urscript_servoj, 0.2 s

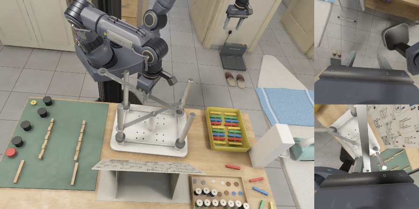R joints -1 35 22 63 -31 92 -4, 543 -178 378, -1 -1 -100, 43 -90 0, 19. L joints 13 8 -23 77 -13 83 -63, 365 506 382, 0 0 -100, -46 -89 0, 65. Torso joints 581. Base. Camera 981 -544 1061, -44 43 -79, 57 81 13
servoj([-0.0241, 0.6070, 0.3843, 1.1024, -0.5478, 1.6075, -0.0671]) # right
rq_move(211) # right
servoj([0.2297, 0.1480, -0.3955, 1.3435, -0.2274, 1.4542, -1.0959]) # left
rq_move(104) # left
set_torso([0.581])
set_base([0.000, 0.000, 0.0000])

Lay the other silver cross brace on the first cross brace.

servoj([-0.1448, 0.6888, 0.3695, 1.0310, -0.5492, 1.6287, 0.0868]) # right
rq_move(238) # right
servoj([0.2301, 0.1477, -0.3957, 1.3436, -0.2265, 1.4549, -1.0967]) # left
set_base([0.000, 0.000, 0.0002])
